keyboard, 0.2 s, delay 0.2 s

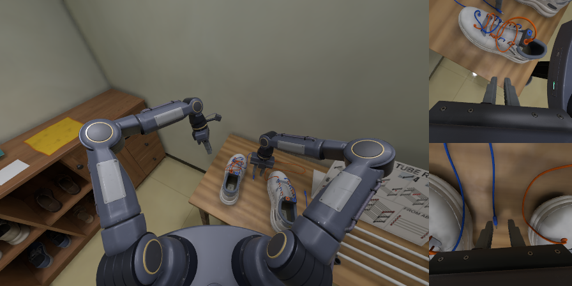R 235 696 392, -6 98 -21, 96 0 -29, 28. L -24 540 426, 29 91 -29, 0 -31 -95, 13. Base. Head 0 49. Camera 1537, 0 75 66, 100 0 0

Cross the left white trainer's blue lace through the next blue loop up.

R> a6 f7 w1 x11
